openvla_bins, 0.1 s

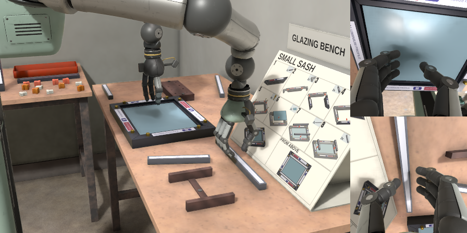R 172 87 1168, 1 93 36, -96 11 -26, 31, tips 0 -25 144, 23 23 146, 0 24 146, -23 23 146. L -73 -68 1502, 4 95 32, 34 29 -90, 40, tips 0 32 145, 23 -25 147, 0 -25 147, -23 -26 147. Base. Camera 548, -1 -94 -35

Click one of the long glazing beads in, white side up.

129 130 128 128 128 128 70 128 128 128 128 128 128 128 128 128 128 128 128 128 128 128 128 128 128 65 128 133 130 128 124 130 128 124 129 128 124 129 128 128 128
